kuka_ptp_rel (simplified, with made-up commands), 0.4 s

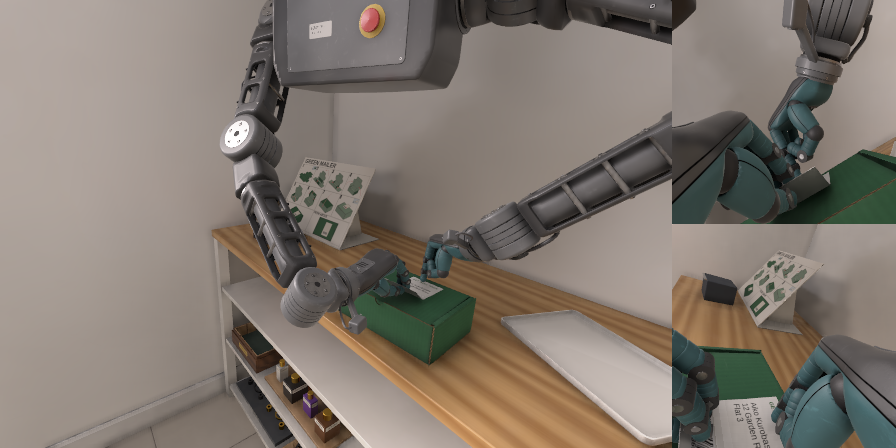R joints -41 69 -57 121 75 26 -50, 34 -155 879, 2 35 -94, 74 62 25, 0, tips 21 44 80, 17 48 125, 7 44 74, -10 41 66. L joints -33 -5 -87 46 56 95 -55, -43 -134 882, 74 -19 -64, -63 12 -77, 0, tips 15 -42 123, 22 -52 125, 6 -52 125, -10 -43 55. Torso joints 614. Base. Camera -604 -367 1185, 78 55 -29, 58 -81 3

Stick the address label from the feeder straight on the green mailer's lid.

R: PTP_REL {A1 0.11, A2 -0.27, A3 -0.01, A4 -0.24, A5 -0.12, A6 -0.14, A7 0.08}
L: PTP_REL {A1 -0.01, A2 0.03, A3 0.00, A4 0.05, A5 0.00, A6 -0.01, A7 -0.02}
